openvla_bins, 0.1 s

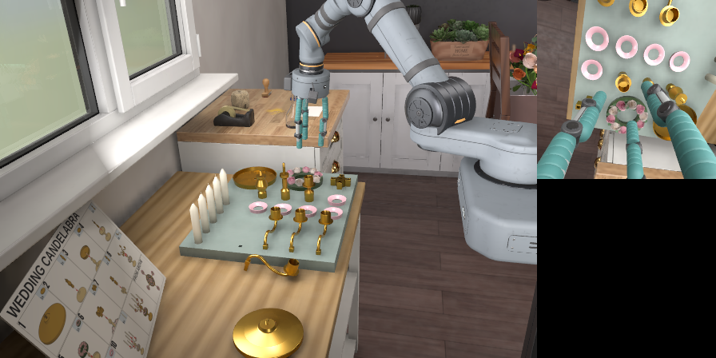R 114 -111 1395, 0 87 49, -74 33 -58, 57. Camera 746, -7 -90 -43

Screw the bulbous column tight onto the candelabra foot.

112 134 139 130 139 138 113
